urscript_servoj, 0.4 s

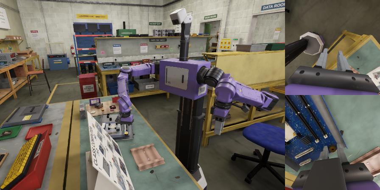R joints 90 16 69 75 -61 -83 -136, 550 -52 31, 0 0 -100, -61 79 0, 30. L joints 144 114 49 132 -43 -142 -1, 329 420 175, 0 0 -100, 99 17 0, 33. Torso joints 805. Base. Camera 1037 675 599, -62 -71 -34, -75 66 -2
servoj([1.5641, 0.2874, 1.2117, 1.3050, -1.0597, -1.4494, -2.3749]) # right
rq_move(174) # right
servoj([2.5076, 1.9911, 0.8534, 2.2970, -0.7484, -2.4762, -0.0213]) # left
rq_move(166) # left
set_torso([0.805])
set_base([0.000, 0.000, 0.0000])

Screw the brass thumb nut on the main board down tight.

servoj([1.5741, 0.2857, 1.1949, 1.3089, -1.0522, -1.4351, -2.2794]) # right
set_base([0.000, 0.000, -0.0001])
